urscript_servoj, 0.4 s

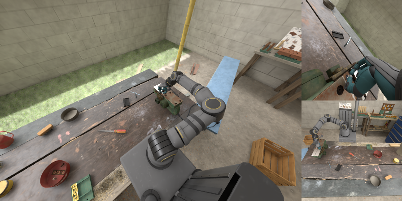R joints 106 71 80 95 -54 54 -33, 385 -319 943, -14 1 -99, 97 21 -14, 2, tips 14 28 90, 16 47 92, 5 37 57. Torso joints 593. Base. Head -38 52. Camera -2 111 1559, 49 -39 -78, -62 -78 0
servoj([1.8536, 1.2452, 1.3938, 1.6635, -0.9461, 0.9484, -0.5808])
rq_move(249)
set_thumb([0.014, 0.028, 0.090])
set_index([0.016, 0.047, 0.092])
set_middle([0.005, 0.037, 0.057])
set_torso([0.593])
set_base([0.000, 0.000, 0.0000])
set_head([-0.6689, 0.8994])

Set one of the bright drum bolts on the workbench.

servoj([1.8520, 1.2415, 1.4005, 1.6585, -0.9393, 0.9567, -0.5820])
rq_move(253)
set_thumb([0.015, 0.030, 0.089])
set_index([0.016, 0.045, 0.091])
set_head([-0.6675, 0.8993])
